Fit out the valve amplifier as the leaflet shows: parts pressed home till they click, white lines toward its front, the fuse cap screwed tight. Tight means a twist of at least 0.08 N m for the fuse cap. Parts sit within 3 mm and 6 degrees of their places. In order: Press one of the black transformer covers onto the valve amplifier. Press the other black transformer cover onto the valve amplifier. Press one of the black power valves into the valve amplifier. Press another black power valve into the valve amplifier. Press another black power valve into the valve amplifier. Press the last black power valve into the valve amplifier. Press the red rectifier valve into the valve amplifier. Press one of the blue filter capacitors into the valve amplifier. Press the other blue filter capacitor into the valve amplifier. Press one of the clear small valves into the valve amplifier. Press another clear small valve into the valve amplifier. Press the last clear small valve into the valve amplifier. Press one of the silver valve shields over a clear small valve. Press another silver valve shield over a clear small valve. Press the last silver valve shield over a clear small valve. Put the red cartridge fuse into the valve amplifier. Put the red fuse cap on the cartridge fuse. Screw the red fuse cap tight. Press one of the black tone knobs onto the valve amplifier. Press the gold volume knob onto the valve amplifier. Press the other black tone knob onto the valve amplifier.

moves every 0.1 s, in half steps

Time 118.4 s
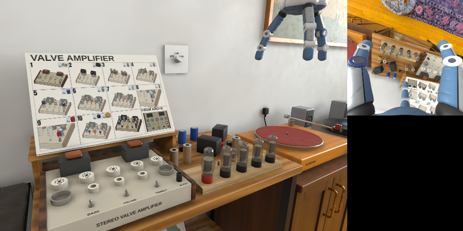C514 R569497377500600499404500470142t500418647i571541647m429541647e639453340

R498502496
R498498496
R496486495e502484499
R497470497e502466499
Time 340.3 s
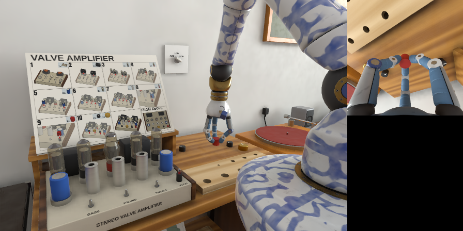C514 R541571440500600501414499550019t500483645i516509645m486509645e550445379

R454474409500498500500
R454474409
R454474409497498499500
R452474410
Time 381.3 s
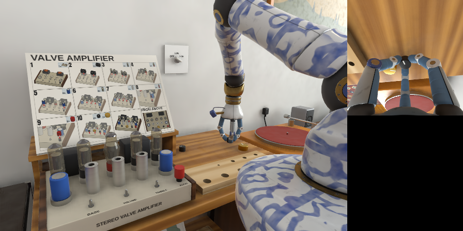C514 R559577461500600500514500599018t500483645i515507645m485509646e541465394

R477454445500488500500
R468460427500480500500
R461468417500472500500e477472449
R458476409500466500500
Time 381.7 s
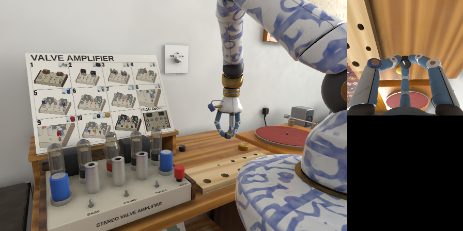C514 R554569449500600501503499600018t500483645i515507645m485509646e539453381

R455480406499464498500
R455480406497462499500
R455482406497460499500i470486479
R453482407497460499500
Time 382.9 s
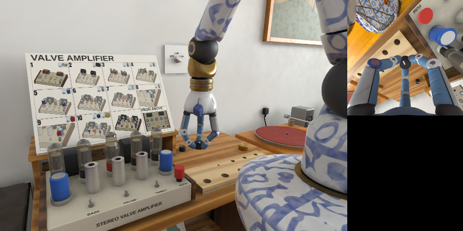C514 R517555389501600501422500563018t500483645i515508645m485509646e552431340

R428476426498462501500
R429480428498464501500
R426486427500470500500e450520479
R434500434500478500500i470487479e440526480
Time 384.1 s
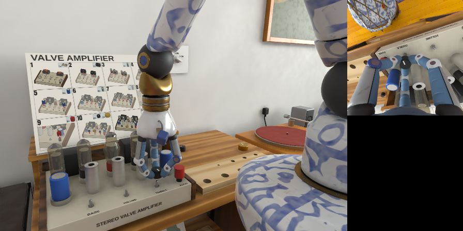C514 R492563365501600500405500532018t500483645i514508645m485509646e538438331

R503504497
R503502497
hold
hold
hold
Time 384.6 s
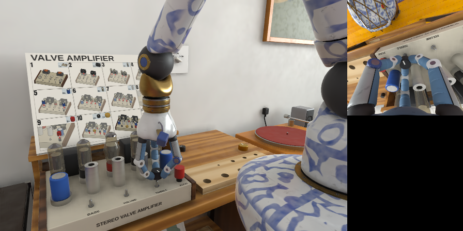C514 R492564365500600500405500533018t500483645i514508645m485509646e538438331

R502504495500504500500
R501506493500508500500
R500508496
R501508497
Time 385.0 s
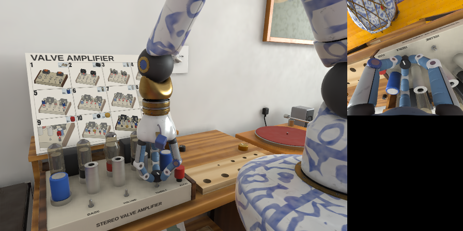C514 R492566365500600500407500536018t500483645i514508645m485509646e537439331

R501510497
R503510497
R503514497
R501518497
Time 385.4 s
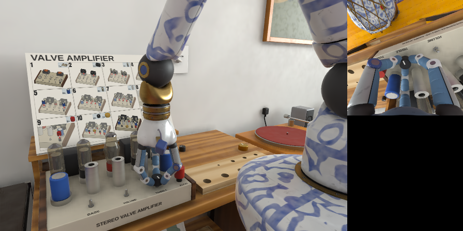C514 R492568365500600500407500536018t500483645i514508645m485509646e535440331

R501518497
R501516497
R501518497i471487480m530484478
R501520497i472484480m529484479
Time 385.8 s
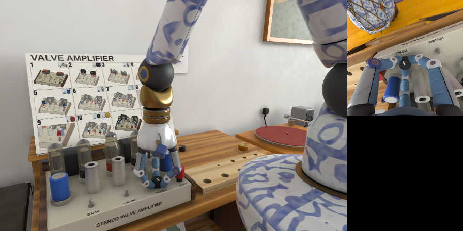C514 R492570365500600500407500536018t500484644i514508645m484509645e533441332

hold
hold
R501504497
R501494497
R501494497
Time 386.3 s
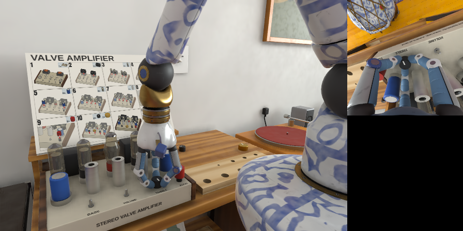C514 R492569365500600500407500536018t500483645i514508645m484508645e534441331

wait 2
R501498497t500511494i484491491m516491491
R501500497t500501500i499500500m501500500
Rt500499500i501500500m499500500
Rt500499500i501501500m499501500
Rt500499499i501501499m499501499
hold
R503498497
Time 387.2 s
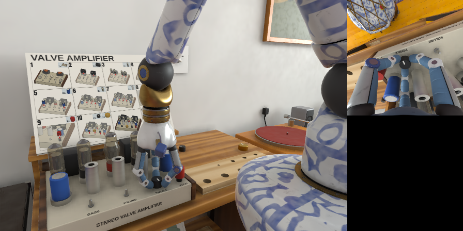C514 R491569365500600500407500536024t500480645i517509645m482510645e534441332

R503486497
R501472497t500497500i503502500m497502500e498502505
R501452497t500490501i510506501m492505501e510494502
R504436498i509506501e521486504
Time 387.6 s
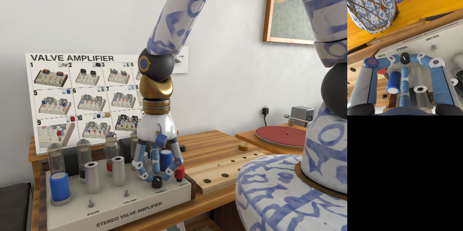C514 R491563365500600500407500536031t500477645i520511645m479512645e539438330

R516436506500504500500t500493501
R530448516502506499500t500497501
R552468532502512499500
R571486546500522500500
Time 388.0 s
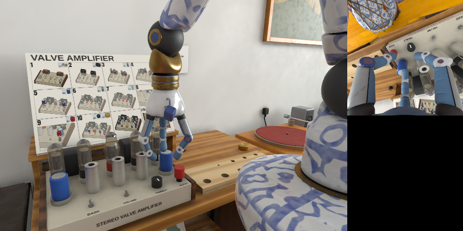C514 R498552369499600500409499541045t500470646i527516646m474515646e550432332

R581500553499532498500
R586510555501540497500
R586516557501546497500
R587518559502548499500e464514528
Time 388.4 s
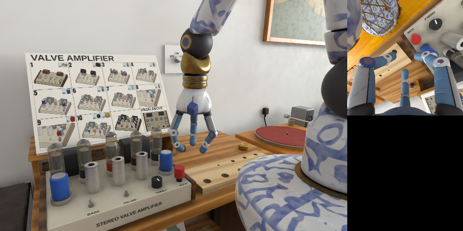C514 R516554382500600499424500565045t500470646i527516646m474515646e556430338

R584518561502548499500
R579518565503548497500
R577518570503548497500
R576518573502548499500
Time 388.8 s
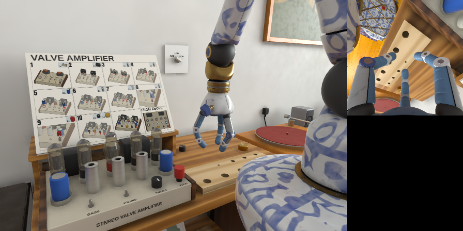C514 R533558398500600499453501588045t500470646i527516646m474515646e552432345

R572518574502548499500
R569518578502546499500
R565518579502546499500e441552583
R563518580502548499500
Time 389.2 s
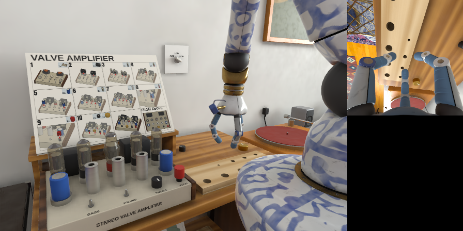C514 R546562413499600499483501598045t500470646i527516646m474515646e546437358

R560516583502548499500
R559516586502546499500
R557518585502546499500
R554518584504542498500
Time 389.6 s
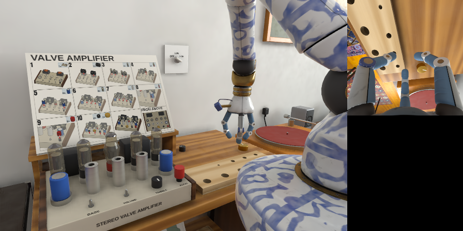C514 R559566432500600499519501598045t500470646i527516646m474515646e542447375

R553518582504534498500
R550518574502524499500e495574582
R539526557502514499500e498570572
R527532539503508501500e498562559
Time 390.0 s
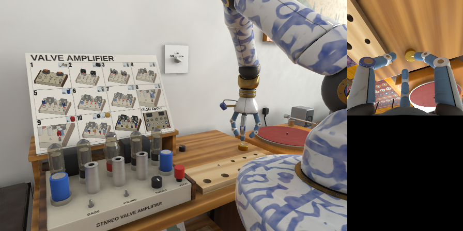C514 R570571451500600499542501591045t500470646i527516646m474515646e543458390

R515528520e498550542
R505520507
R502512499
R501506497
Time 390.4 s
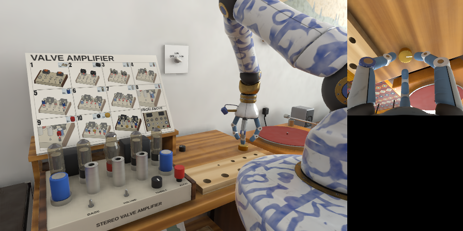C514 R572576454500600500543501590045t500470646i527516646m474515646e544462394

R501502497502500499500
hold
hold
R502510499
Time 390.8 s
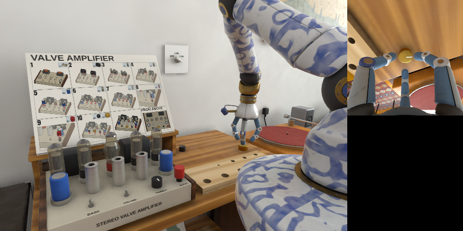C514 R572576454500600500543500590045t500470646i527516646m474515646e544462394

R500518500
R500522500
R503522497
R503520497
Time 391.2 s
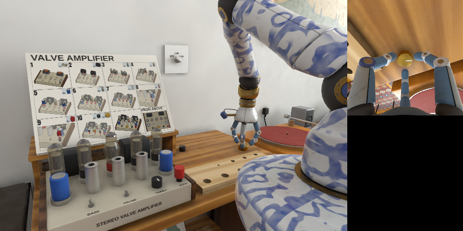C514 R572581455500600500543500590045t500470646i527516646m474515646e544464396

R501516497t500502500i498499500m502499500
R501510497t500505500i497498500m504498500
R503506497i497498500
Rt500505500i497498500m504498500
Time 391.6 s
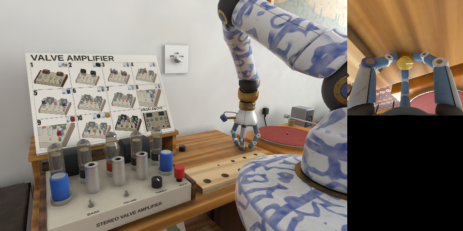C514 R572583455500600500543500590039t500473646i524514646m476514646e544466397

R501502497t500505500i497498500m504498500
Rt500499500i496498500m504498500
Rm499500500
Rt500507497i493496497m507495497
Rt500520492i479488489m522487488
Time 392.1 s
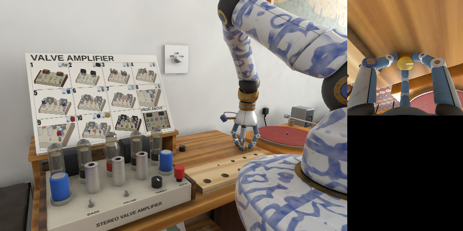C514 R572583455500600500543500590035t500474646i522513646m478512647e544466397

Rt500525489i473484483m529484483
hold
R503494497t500521490m526485484
R503484497
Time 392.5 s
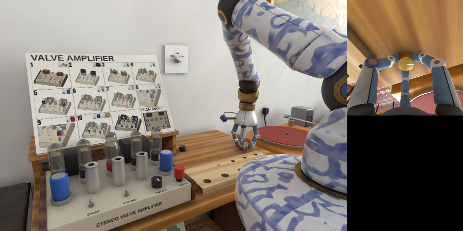C514 R572583454500600500543500590030t500478646i520512646m480512646e544465397

R500470496500498500500i474485484
R497454493
R486446478500492500500t500522489i472484483m528484482
R473444457500482500500t500525487i469482479m531482479
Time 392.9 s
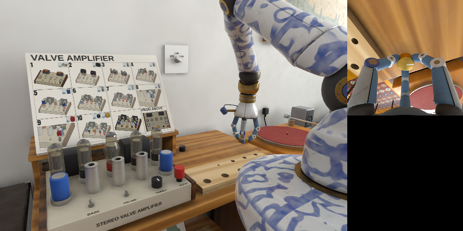C514 R571575453500600500542500591030t500478646i520512646m480512646e544459391

R460450439500468500500t500527484i466480475m534481475e476470452
R447462425500452500500t500528483i465480473m535480473e477470445
R441472416499434498500e486468445
R441478414499422498500e496470448
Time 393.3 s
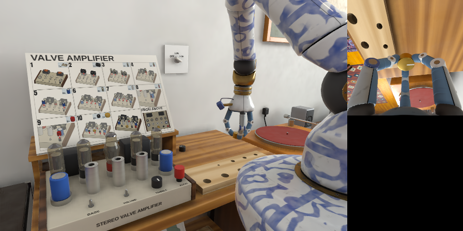C514 R560565437500600501506499600029t500479645i520513645m480512646e543446375

R440482412500414500500e502472452
R440482412497412499500
R438482413497412499500
R434482415499412498500
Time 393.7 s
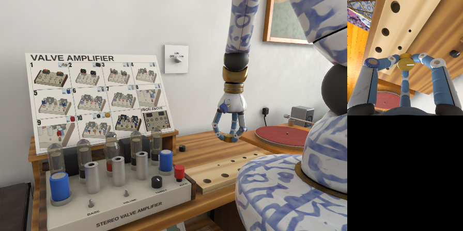C514 R546561418500600500444500583029t500479645i520513645m480512646e549436360

R433480417500412500500
R433480417500412500500
R432480420499412498500
R428480421499412498500t500527485i465479474m536481473
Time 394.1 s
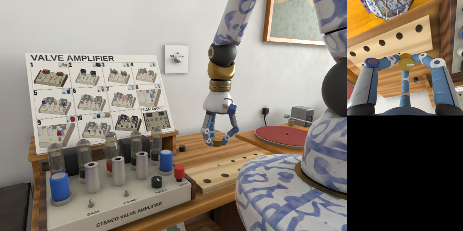C514 R531557400500600501404500528029t500479645i520513645m480512646e556431349

R425480423498412501500
R426480425498414501500
R423480428500414500500e464512491
R420480432500414500500
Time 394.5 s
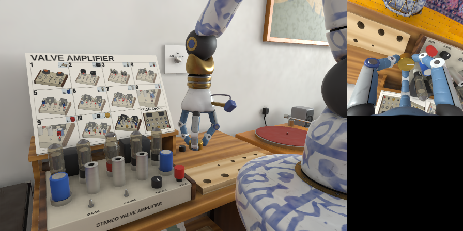C514 R515553385500600501407500462029t500479645i520513645m481512646e558429343

R418480432500412500500
R419480434497412499500
R416482438497416499500
R414484438500424500500i465480475
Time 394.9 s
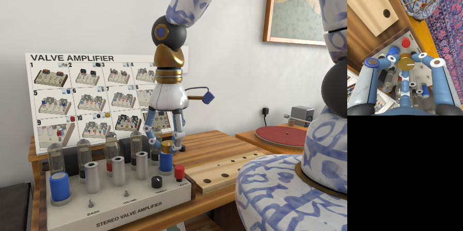C514 R496549371501600500451501413029t500479645i520513645m481512646e553431341

R418490439501436502500
R421500440499450503500
R432518450498466501500e427536502
R453536465498480501500e428538504
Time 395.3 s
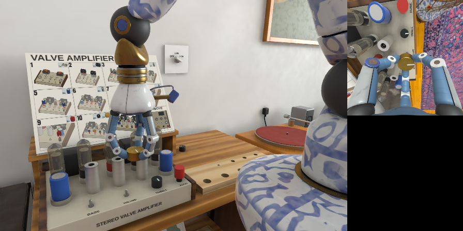C514 R479549359501600501489501401029t500479645i520513645m481512646e543435338

R474550478499492503500
R492556490
R501550497
R502536499
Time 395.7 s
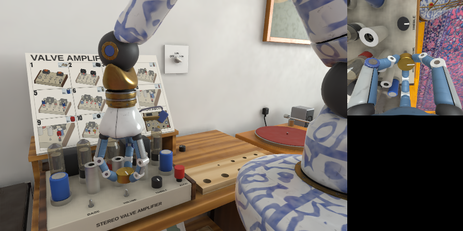C514 R475560356500600500493500400029t500479645i520513645m481512646e535440338

R502520499
R503512497i465480474m536482473
R503506497
R502504499
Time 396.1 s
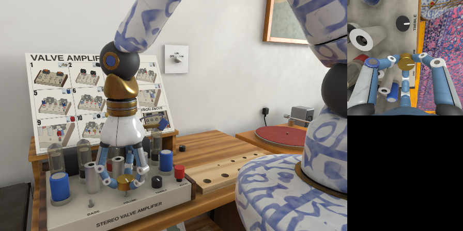C514 R475564356500600500493500400029t500480645i520513645m481513646e533441338

hold
R501502497
hold
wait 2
R503502497i464481475
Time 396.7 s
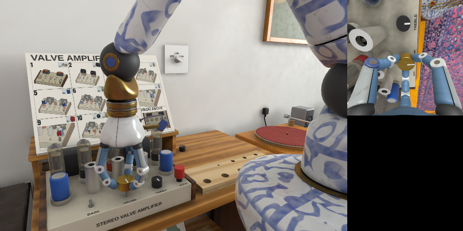C514 R475564356500600500493500400029t500480645i520513645m481513646e533442338

R504506498502502499500
R502510499
R501510497500502500500
R501510497
